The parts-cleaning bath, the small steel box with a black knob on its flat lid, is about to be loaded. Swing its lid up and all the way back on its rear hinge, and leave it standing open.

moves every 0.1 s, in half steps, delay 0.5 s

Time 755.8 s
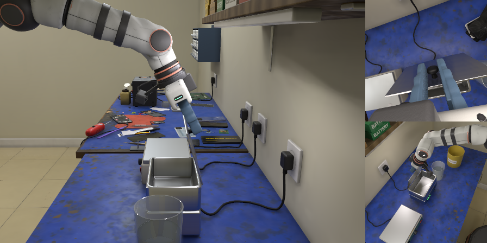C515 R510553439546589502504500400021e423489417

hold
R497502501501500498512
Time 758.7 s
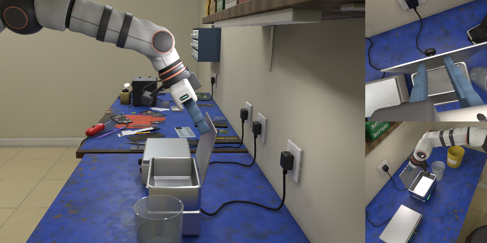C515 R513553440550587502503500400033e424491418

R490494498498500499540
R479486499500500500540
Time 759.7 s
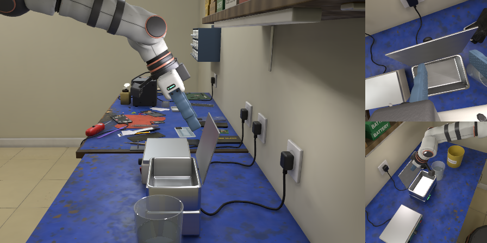C515 R502545439551586502503500400095e418478407

hold
hold
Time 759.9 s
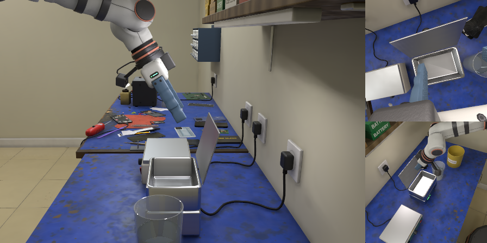C515 R495540439551586502503500400096e415474401

hold
hold
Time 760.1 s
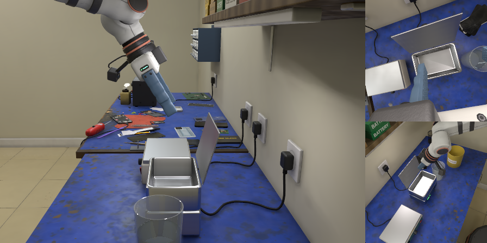C515 R492538439551586502503500400096e414473399

hold
hold
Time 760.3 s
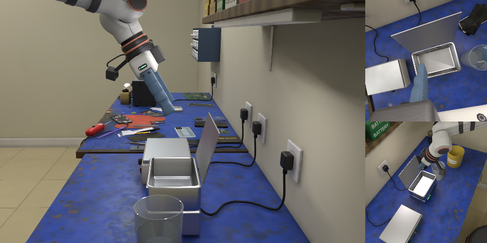C515 R492538439550587501503500400096e414473399

hold
hold
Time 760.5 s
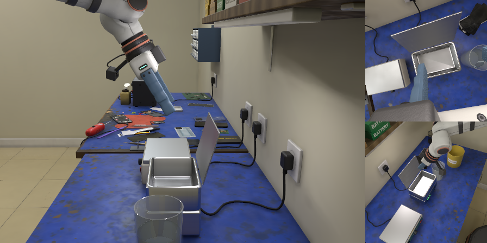C515 R492538439550587501503500400096e414473399

hold
hold
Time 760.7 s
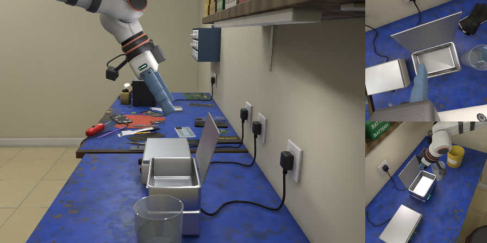C515 R492538439550587501503500400096e414473399

hold
hold
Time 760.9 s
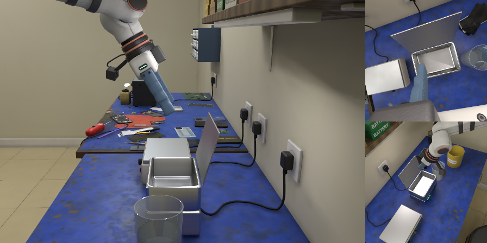C515 R492538439550587501503500400096e414473399

hold
hold
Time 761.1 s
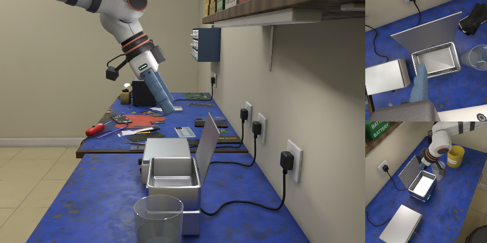C515 R492538439550587501503500400096e414473399

done
